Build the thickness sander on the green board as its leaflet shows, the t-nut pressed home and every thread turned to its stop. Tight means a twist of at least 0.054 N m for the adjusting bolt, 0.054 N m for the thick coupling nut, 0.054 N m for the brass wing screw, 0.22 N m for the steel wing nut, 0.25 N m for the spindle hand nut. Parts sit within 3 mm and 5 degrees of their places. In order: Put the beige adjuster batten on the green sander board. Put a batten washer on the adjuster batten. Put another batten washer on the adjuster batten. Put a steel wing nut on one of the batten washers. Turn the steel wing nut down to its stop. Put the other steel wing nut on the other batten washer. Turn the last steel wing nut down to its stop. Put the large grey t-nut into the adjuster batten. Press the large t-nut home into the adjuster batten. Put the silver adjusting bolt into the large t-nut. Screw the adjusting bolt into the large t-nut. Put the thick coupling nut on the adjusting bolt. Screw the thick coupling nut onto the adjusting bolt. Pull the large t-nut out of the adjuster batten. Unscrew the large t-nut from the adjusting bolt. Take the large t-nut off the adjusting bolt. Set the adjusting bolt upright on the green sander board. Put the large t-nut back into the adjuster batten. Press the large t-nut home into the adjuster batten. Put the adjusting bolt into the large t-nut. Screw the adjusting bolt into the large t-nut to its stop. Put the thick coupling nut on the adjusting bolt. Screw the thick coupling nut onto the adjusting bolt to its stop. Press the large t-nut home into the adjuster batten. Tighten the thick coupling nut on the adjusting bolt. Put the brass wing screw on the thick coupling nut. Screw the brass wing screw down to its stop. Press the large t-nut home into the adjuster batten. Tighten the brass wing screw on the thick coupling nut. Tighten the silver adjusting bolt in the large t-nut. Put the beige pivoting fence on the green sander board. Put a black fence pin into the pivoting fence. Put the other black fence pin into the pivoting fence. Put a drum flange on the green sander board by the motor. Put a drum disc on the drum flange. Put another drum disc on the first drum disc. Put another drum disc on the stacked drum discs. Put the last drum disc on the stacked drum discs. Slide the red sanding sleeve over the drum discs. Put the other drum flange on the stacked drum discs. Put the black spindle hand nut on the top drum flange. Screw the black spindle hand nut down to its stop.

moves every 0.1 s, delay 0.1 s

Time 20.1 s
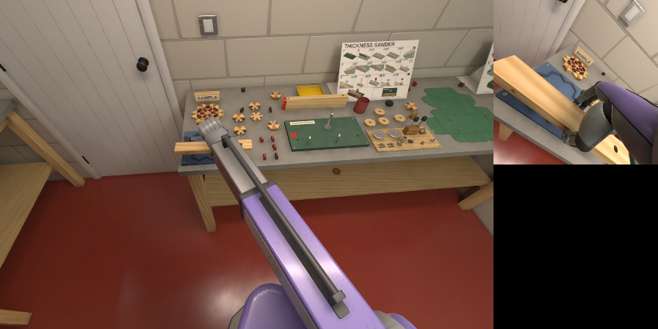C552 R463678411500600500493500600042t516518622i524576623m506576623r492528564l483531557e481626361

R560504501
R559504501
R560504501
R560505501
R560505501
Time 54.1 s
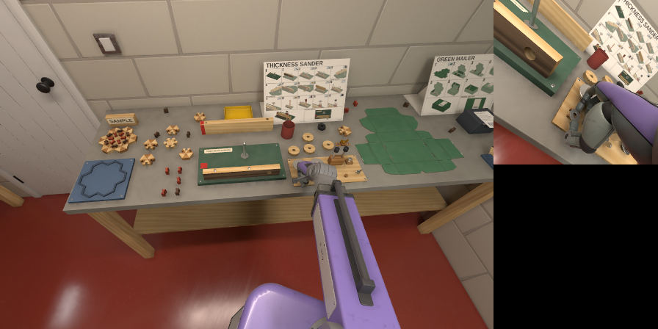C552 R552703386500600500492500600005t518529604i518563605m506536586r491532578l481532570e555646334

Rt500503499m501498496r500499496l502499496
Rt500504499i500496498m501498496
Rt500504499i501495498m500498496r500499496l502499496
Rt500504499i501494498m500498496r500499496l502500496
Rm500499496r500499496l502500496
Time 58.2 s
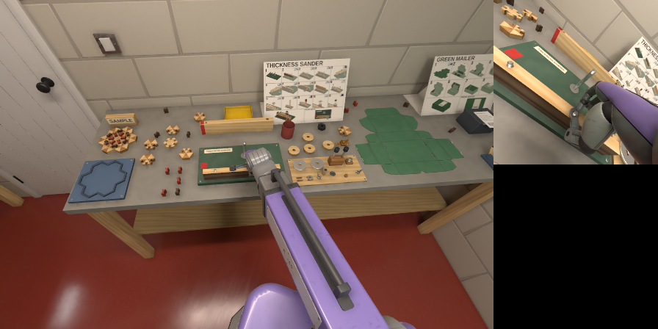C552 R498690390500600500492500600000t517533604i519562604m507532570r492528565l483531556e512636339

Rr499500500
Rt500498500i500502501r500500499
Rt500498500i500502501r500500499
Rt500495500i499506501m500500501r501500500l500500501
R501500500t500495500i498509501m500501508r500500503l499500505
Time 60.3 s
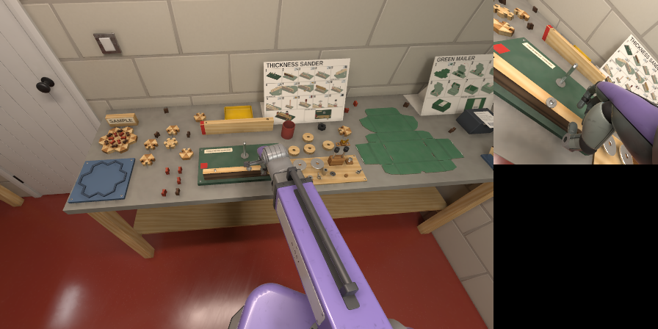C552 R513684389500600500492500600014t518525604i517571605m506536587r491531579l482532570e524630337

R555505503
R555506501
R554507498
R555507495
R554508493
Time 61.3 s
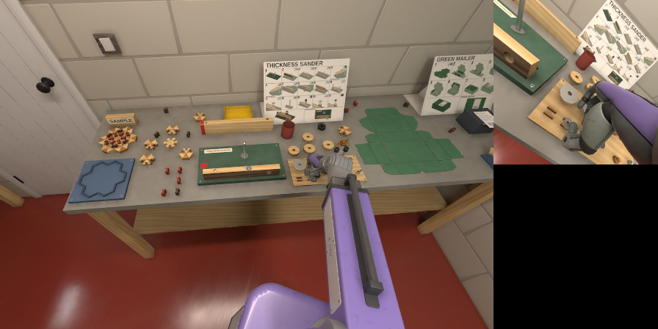C552 R562694387499600500492500600014t518525604i517571605m506536587r491531579l482532570e563639335

hold
hold
hold
R500506500
R501513501500501500500
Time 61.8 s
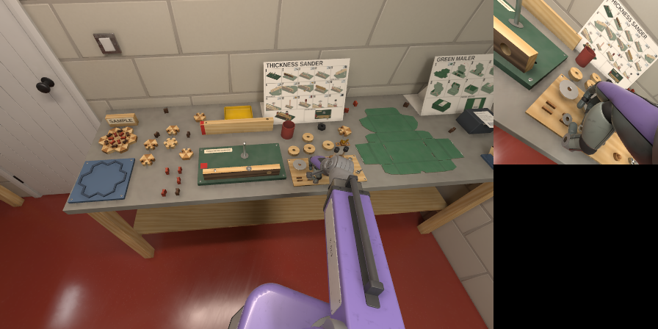C552 R563696387500600500492500600014t518525604i517571605m506536587r491531579l482532570e564640335

R501515500
R501512499
R500509499
R500507500
R500505499
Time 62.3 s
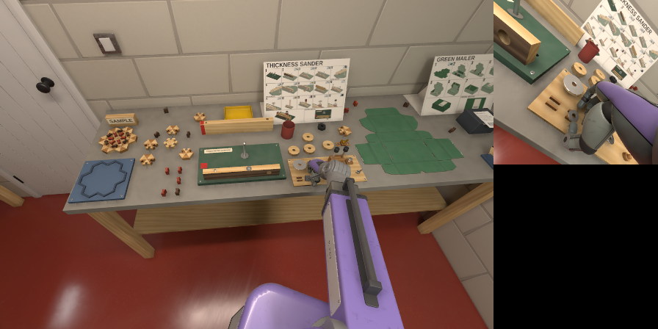C552 R563703387500600500493500600014t518525604i517571605m506536587r491531579l482532570e564645336

hold
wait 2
Rt500504500i500497500
Rt500505500i500495500
hold
Ri501495500
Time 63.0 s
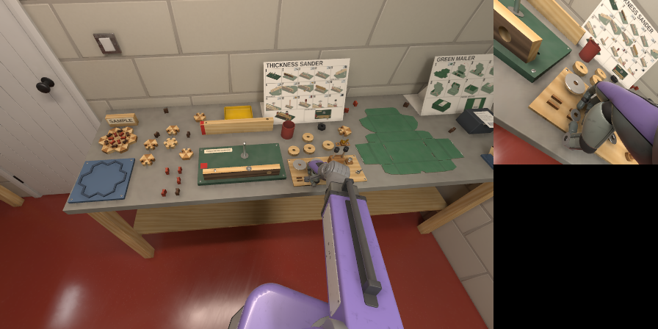C552 R563704387500600500493500600010t518528604i517569605m506536587r491531579l482532570e564646336

Ri501495499
Rt500502500i501495499
Rt500499499i500499499r500500499
Rt500502498i500497498m500499497r500499496l501500498
Rt500503498i500496498m500498496l501499496
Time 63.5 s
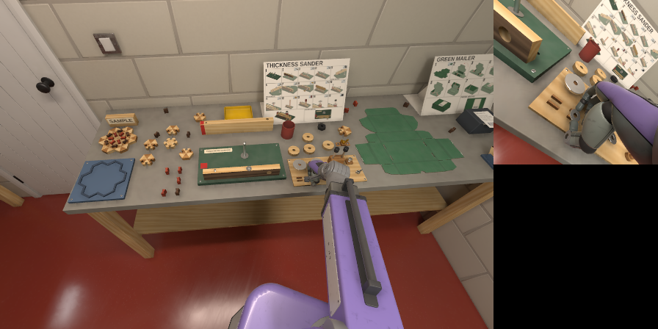C552 R563704387500600500493500600005t517529604i518564605m506536587r491531579l482532570e564646336

Rt501505498i501495498m500498496r500499496
Rt501504499m500498496r500499496l501499496
Rm500498496r500499496l501499496
Ri500497499m500499496r500499496
Rm500499496r500499496l501500497
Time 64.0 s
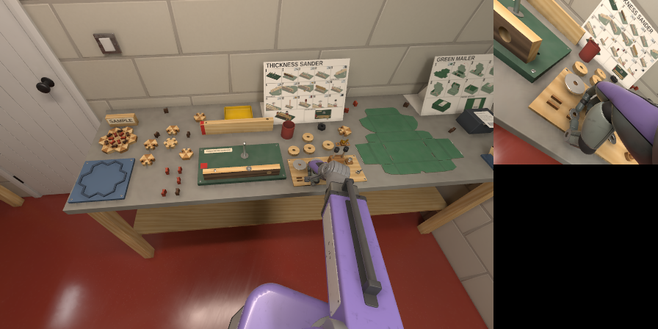C552 R563703387500600500493500600001t518531604i519562604m506533581r492530573l483531564e564646336

Rm500499496r500499496
R501499500
R501496500t499502498m500500497r500500497
R501493500t499503499i501495499
R500489499
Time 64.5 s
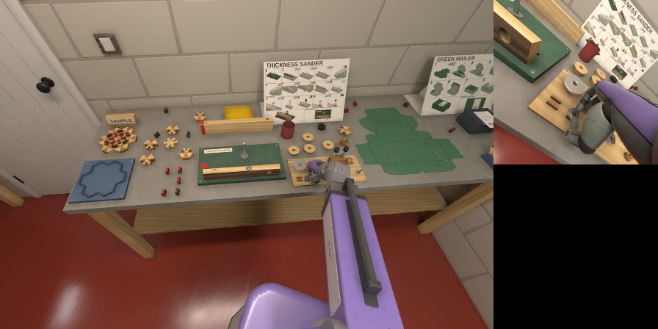C552 R563703387500600500493500600000t518533603i518562604m506532576r492529569l483531561e564646336

R499485499t500503499i501494497m500500497r500500496l500500498
R491477500
R480470501
R466468504t500504498i501493496m500500498r500500497l501500499
R457471507
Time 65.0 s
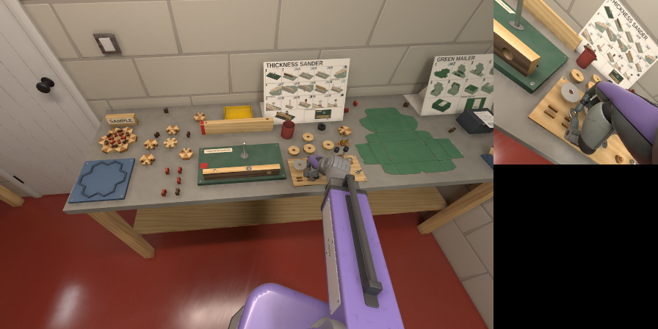C552 R559694387500600500493500600000t518533604i518561605m507532572r492529566l483531558e560638335

R450476508
R447480507
R445483503
R444485500
R444488496
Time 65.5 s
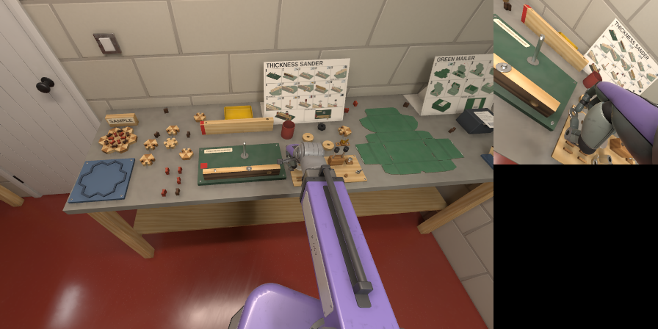C552 R535682391501600500493500600000t518534604i518561605m507532571r492529565l483531557e541629338

R444490494
R444492492
R445494491
R444497494
R444499497
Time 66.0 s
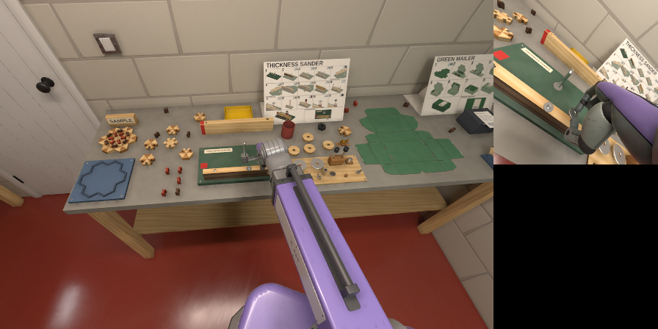C552 R506678388501600500493500600000t518534604i518561605m507532571r492529565l483531557e518625336

R443502500
R443504500
R444508500
R447512499
R456518499t500503499m500500499r499500498
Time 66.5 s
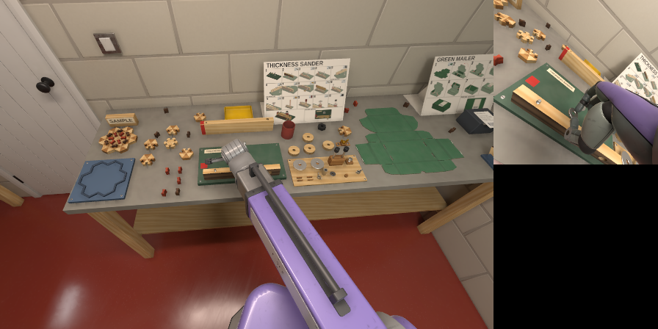C552 R477679388501600500493500600000t518534604i518561605m507532571r492529565l483531557e494627338

R469519499
R484513500
R494505499
hold
hold
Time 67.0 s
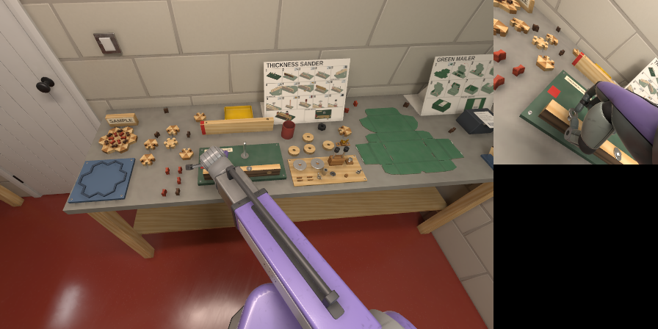C552 R463687388500600500493500600000t518533604i518561605m507532570r492529565l483531557e482633339

hold
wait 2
R502499500
R502499501
hold
hold
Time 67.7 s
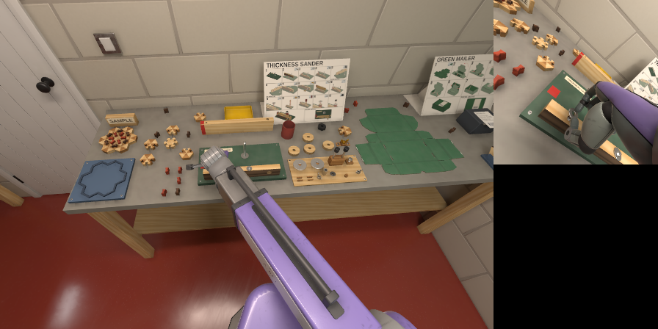C552 R463687388500600500493500600000t518533604i518561605m507532570r492529565l483531557e482633339

hold
R503501498
R504503496
R504505497
R502505498
R501505499
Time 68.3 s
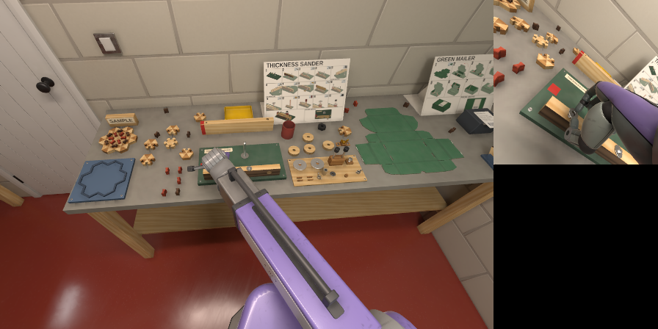C552 R464688387500600500493500600000t518533604i518561605m507532570r492529565l483531557e483634339

R501505499
R501504500
hold
hold
Rt501502499i501496498r500500499l500501500
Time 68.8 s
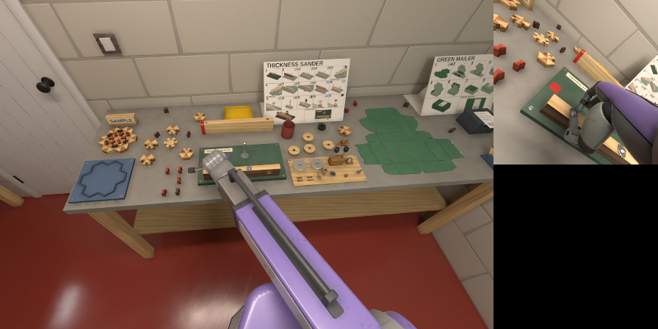C552 R464690387500600500493500600000t518533605i518561604m507532570r492529565l483531557e483636339

Rt500500499i500500501r500500499l499500500
Rt500499500i500501500r500500501l500499500
Rr500500501l501500500
Rt500499500i500502500r499500500l501500500
Rt500498500r500500499
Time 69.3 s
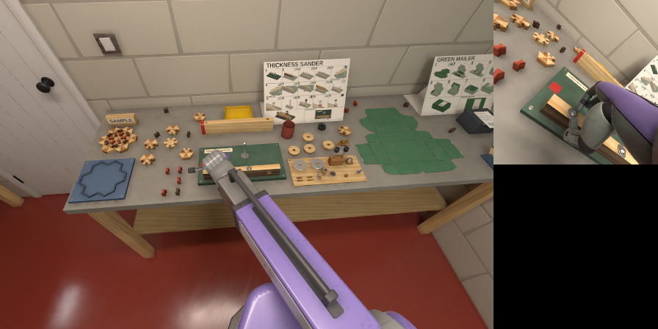C552 R464690387500600500493500600000t519532605i519561604m507532570r492528565l483531556e483636339

Rt500495501i499506501m500500501r500501500l500500501
Rt499494500i499507501m500501508r500500504l500500506
Rm500501511r500502509l500499507
Rt499498499m500502511l500501507
Rm500503509r500502506l500501504
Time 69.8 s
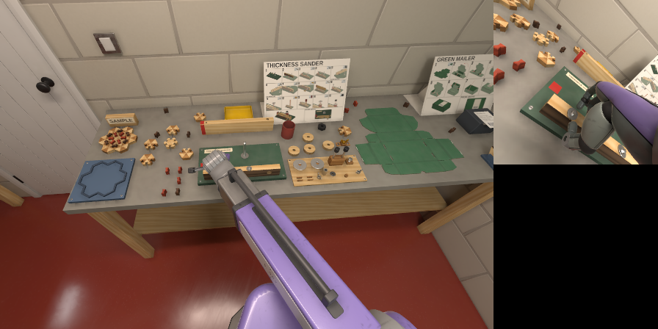C552 R464690387500600500493500600010t518526605i518569605m507533578r492530571l482530562e483636339

Rr499501505l500502507
hold
Rm500501502l500501505
hold
hold
R501492499
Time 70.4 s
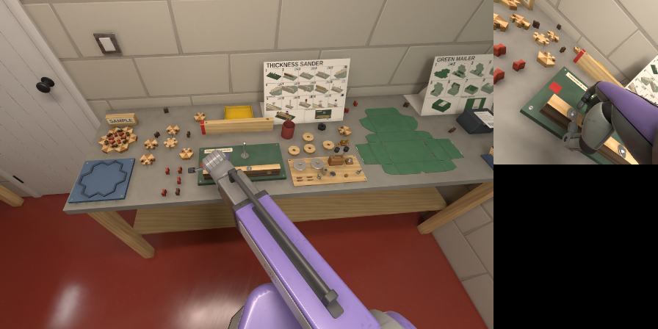C552 R464690387500600500493500600012t517525604i518570605m507536586r491531578l482532570e483636339

R501487500
R500489500
hold
hold
R501499499
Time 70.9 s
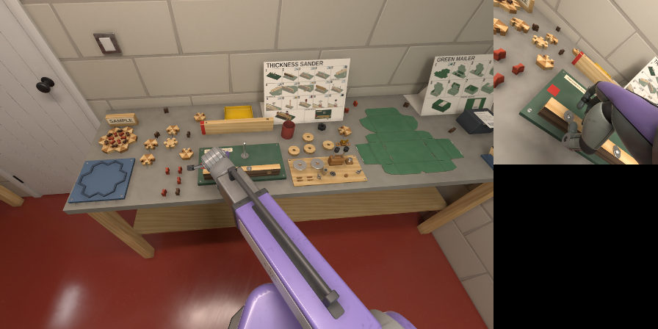C552 R464687387500600500493500600012t517525604i518570605m507536586r491531579l482532570e483633339

hold
Rt500499501i499502502
Rt500495506i498509509
Rt500483515i497521514
Rt501473516i499526511
Rt497472510i500521504
Rt499482503i501512499
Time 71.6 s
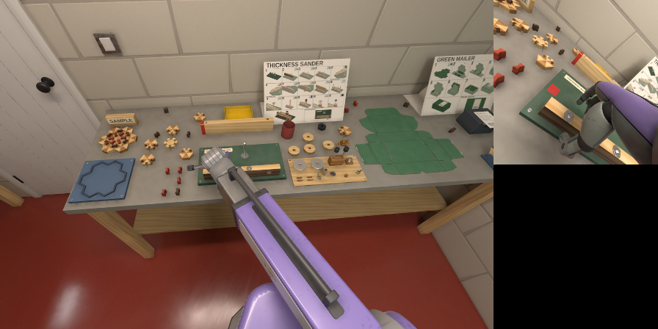C552 R464687387500600500493500600046t518504621i515594620m507536586r491531579l482532570e483633338

Rt500490501i501506499
Rt501496500
Rt498498500i500502500
R507494500500506500500t498505500i500498501
R518486499500516500500t498509500i499494502
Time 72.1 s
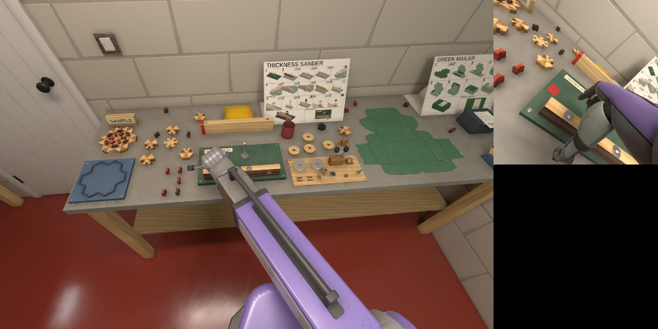C552 R464687387500600500493500600064t516490622i516603619m507536586r491531579l482532570e483633338

R531480499500524500500t499511500i499491503
R543477498500527500500t500511500i500490503
R551478499500526500500t500510500i500490502
R555481499500525499500t500511500i500490502
R557485499500523499500t500509500i500489501
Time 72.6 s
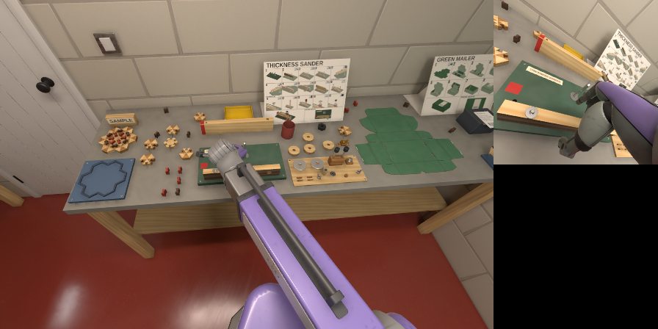C552 R483677387499600500533500594041t515506622i515590622m507536586r491531579l482532570e489626337

R558488499500522499500t500507500i500490501
R559492498500521499500t500505500i500490500
R558494498500520499500t500504500i500490500
R558496499500519499500t500505500
R559498499500519499500t500507500i500493500
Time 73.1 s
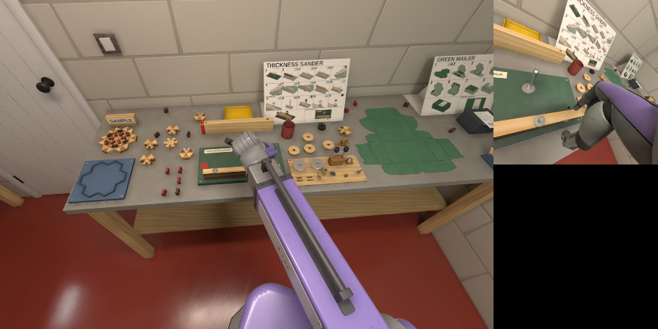C552 R511673386499600500565500576023t515517622i515573623m507536586r491531579l482532570e504621339

R559502499500519499500t500507500i500494500
R559504498500519500500t500507500i500494500
R559507498500519500500t500508499i500494499
R558509498499519499500t500505499
R557513499499518499500t500505500
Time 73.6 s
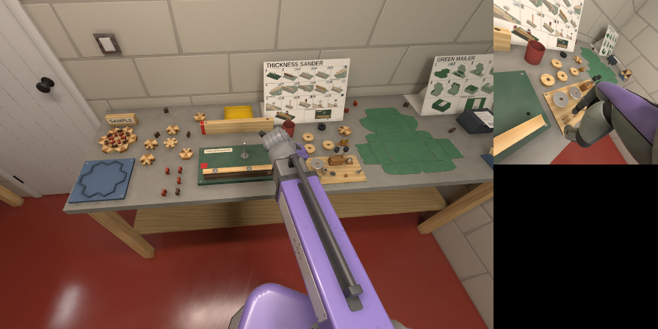C552 R540675386499600500586501552008t515527622i515564622m507536586r491531579l482532570e522622343

R556517499500518499500t500504500i500501500
R554521499500519499500t500504500
R552526499500519499500
R544530499500515499500i500501500
R532531498500509499500i500503501
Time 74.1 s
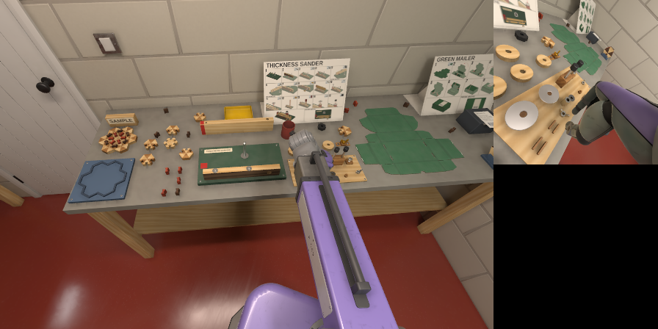C552 R566685386499600500597501523003t515532622i516564622m507536586r491531579l482532570e539630350

R519525498500504499500t500505498i500501500
R509513499t500501500i500504500
R503503499i500499500
Ri499500500
Ri500499500
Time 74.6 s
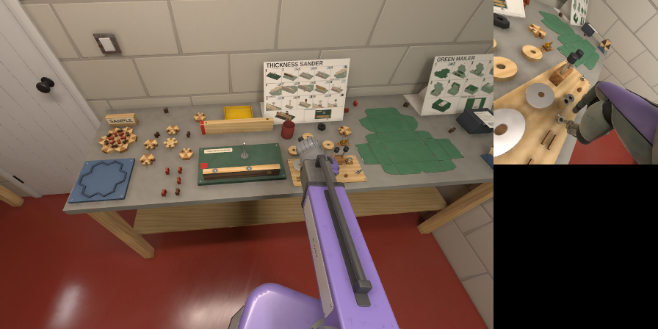C552 R573693385500600500599500517002t515534622i516567623m507536586r491531579l482532570e546638352

Ri500497499
Rt500503499i500497500
Rt501511496i501490498m500499497r500499496l500500498
Rt500499500i500503500m499500500r500500499l500501501
Ri500502500
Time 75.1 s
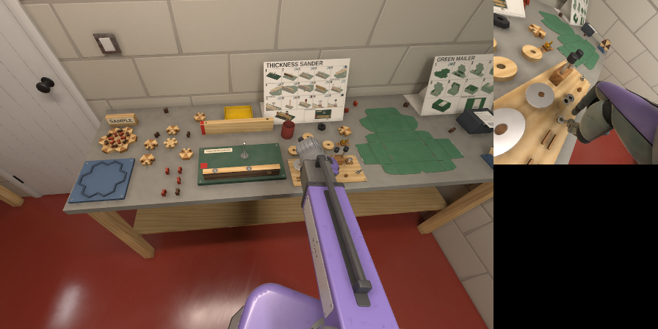C552 R573693385500600500599500517000t516539620i516560622m507536585r491531577l482532569e546638352

hold
Ri500503501m500500501
Rl500500501
Ri500501500
Ri500497499
